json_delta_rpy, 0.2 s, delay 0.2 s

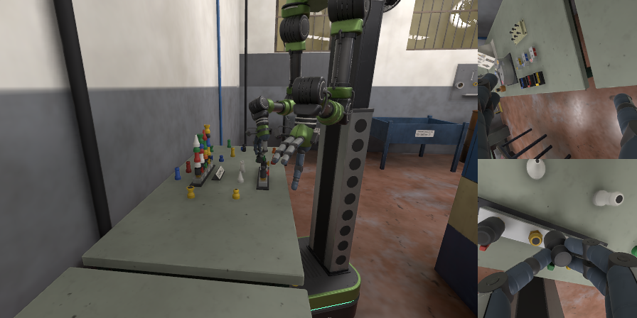R 309 -32 137, 2 -22 -98, 16 -96 22, 13, tips 0 -14 144, 12 16 146, -12 17 146. L 405 523 242, 52 49 -70, -52 -47 -72, 126, tips 0 75 145, 12 -74 147, -12 -74 147. Base. Camera 658 1074 462, -20 -93 -29, -98 21 0

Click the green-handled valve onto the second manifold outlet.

{"right": {"position": {"x": -0.8, "y": 0.6, "z": -1.5}, "rotation": {"roll": 0.2, "pitch": 0.1, "yaw": 0.0}, "grip": 0.00}}
